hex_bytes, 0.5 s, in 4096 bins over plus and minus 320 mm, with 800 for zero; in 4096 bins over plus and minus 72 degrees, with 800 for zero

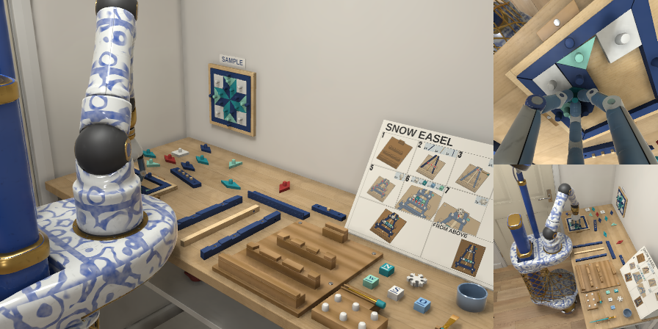R -342 666 1487, 0 100 1, 30 -1 95, 9, tips 0 -14 146, 11 6 147, -10 5 147. Base. Camera 696, 0 37 93, 100 0 0

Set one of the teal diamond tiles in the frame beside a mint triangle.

7D881576D8007FF839C378007B68008458278017B582D800800800800
